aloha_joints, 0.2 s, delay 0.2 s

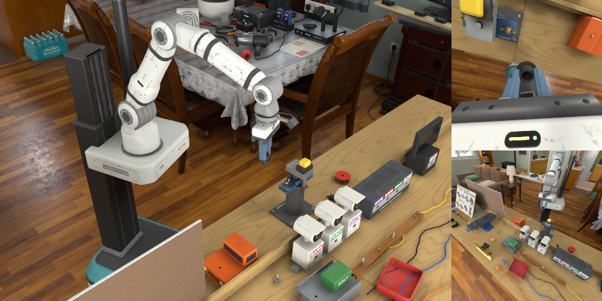R joints 9 25 87 0 68 -7, 611 -85 281, 0 0 -100, -3 -100 0, 24. Torso joints 490. Base. Camera 1035 -1200 1127, -37 73 -57, 90 44 -1
[0.152, 0.434, 1.523, -0.001, 1.189, -0.118, 0.22, 0.490, 0.000, 0.000, 0.000]

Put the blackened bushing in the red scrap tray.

[0.152, 0.436, 1.520, -0.001, 1.191, -0.118, 0.00, 0.490, 0.042, 0.000, -0.021]
